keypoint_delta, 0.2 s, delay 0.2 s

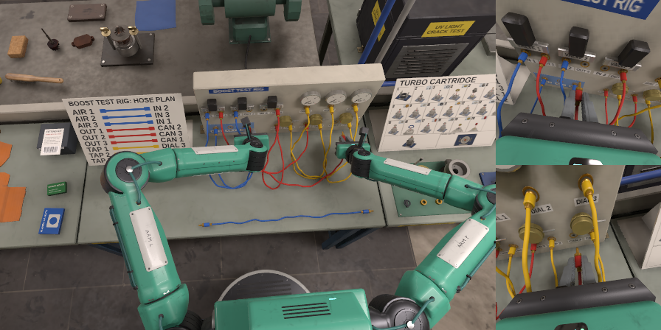R 370 1148 566, -3 66 75, 100 -1 5, 14. L 5 1048 545, -6 67 74, 100 1 8, 13. Base. Camera 1270, 0 93 37, 100 0 0

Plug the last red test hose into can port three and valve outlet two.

R492537538510499501483500500 L502512539489500500515500502 B500500500
